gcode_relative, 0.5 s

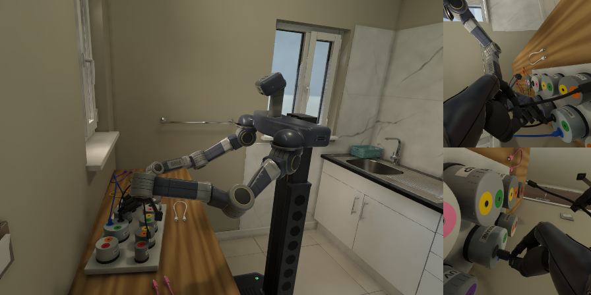R 716 43 954, 82 17 -54, -20 98 0, 0, tips 14 37 125, 16 54 126, 6 44 65, -10 41 58, -21 40 52. L 630 153 1053, 49 -59 -64, 77 64 0, 0, tips 18 -40 107, 19 -53 109, 7 -45 63, -10 -43 56, -22 -42 51. Base. Camera 604 1044 1504, -28 -92 -26, -96 28 6

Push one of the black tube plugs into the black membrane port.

T1 G91 G1 X0.1 Y-0.8 Z-8.9
T1 M100 (thumb) 1.1 6.3 -3.8
T1 M100 (index) 1.5 -6.6 -4.3
T1 M100 (middle) 0.0 1.0 -0.8
T1 M100 (ring) -0.8 1.3 -1.5
T1 M100 (little) -0.6 1.0 -1.2
T2 G91 G1 X-0.4 Y0.1 Z0.2 A0.0 B0.0 C0.0 S0.5
